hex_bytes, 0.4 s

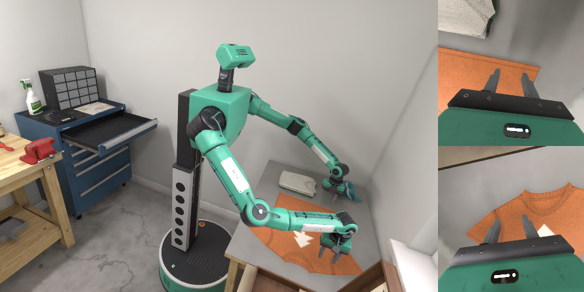R 570 860 669, -1 100 0, -92 -1 39, 48. L 742 862 1074, -1 100 0, 92 1 -40, 48. Base. Camera 1740, 5 47 88, 99 -10 0

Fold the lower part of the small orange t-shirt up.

8587EC97C80B7F281C8F87BF8239787F680B81A8FA800800800
